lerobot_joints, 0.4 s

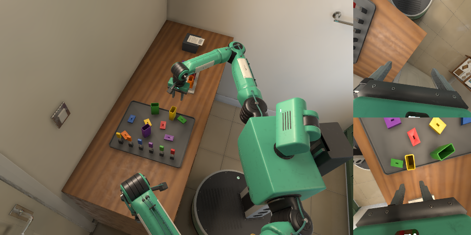R joints 86 94 -78 123 -86 96 -33, 398 -489 965, -1 0 -100, 89 -46 -1, 40. L joints 109 29 -92 87 106 -97 59, 617 117 1092, 0 0 -100, 0 100 0, 110. Torso joints 572. Base. Camera 558 349 2052, -11 -54 -84, -99 11 6
{"right_j1.pos": 85.6, "right_j2.pos": 93.5, "right_j3.pos": -78.5, "right_j4.pos": 122.6, "right_j5.pos": -85.9, "right_j6.pos": 96.0, "right_j7.pos": -33.1, "right_grip.pos": 37, "left_j1.pos": 109.1, "left_j2.pos": 28.6, "left_j3.pos": -92.5, "left_j4.pos": 87.3, "left_j5.pos": 106.4, "left_j6.pos": -97.4, "left_j7.pos": 59.5, "left_grip.pos": 100, "t1.pos": 571.9, "forward.pos": 0.0, "left.pos": 0.0, "turn_left.pos": 0.0}

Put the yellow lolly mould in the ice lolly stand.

{"right_j1.pos": 83.1, "right_j2.pos": 86.4, "right_j3.pos": -78.9, "right_j4.pos": 123.1, "right_j5.pos": -87.8, "right_j6.pos": 93.6, "right_j7.pos": -23.2, "right_grip.pos": 39, "left_j1.pos": 109.1, "left_j2.pos": 28.6, "left_j3.pos": -92.5, "left_j4.pos": 87.5, "left_j5.pos": 106.4, "left_j6.pos": -97.4, "left_j7.pos": 59.6, "left_grip.pos": 100, "t1.pos": 571.9, "forward.pos": 0.0, "left.pos": 0.0, "turn_left.pos": 0.0}
